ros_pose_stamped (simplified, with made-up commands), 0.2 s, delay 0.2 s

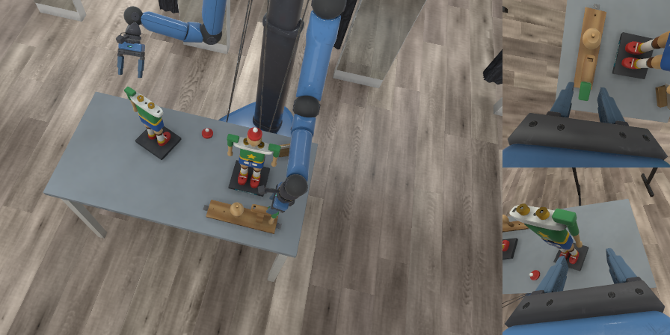R 422 -435 304, 68 24 -69, 33 -94 0, 72. L 617 335 221, 6 -25 -97, -97 -25 0, 46. Base. Camera 1176 460 1637, -42 -17 -89, -47 88 5
right_pose: {position: {x: 0.4219, y: -0.4349, z: 0.3045}, orientation: {x: -0.907, y: -0.155, z: -0.385, w: 0.064}}
right_gripper: {position: 0.0722}
left_pose: {position: {x: 0.6167, y: 0.3349, z: 0.2211}, orientation: {x: 0.783, y: -0.608, z: 0.104, w: 0.081}}
left_gripper: {position: 0.0457}
base: {forward: 0.0000, left: 0.0000, turn_left: 0.000}

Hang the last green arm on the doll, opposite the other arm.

right_pose: {position: {x: 0.4222, y: -0.4354, z: 0.3040}, orientation: {x: -0.907, y: -0.155, z: -0.385, w: 0.064}}
left_pose: {position: {x: 0.6145, y: 0.3362, z: 0.2033}, orientation: {x: 0.783, y: -0.609, z: 0.103, w: 0.082}}
base: {forward: 0.0001, left: 0.0001, turn_left: 0.000}
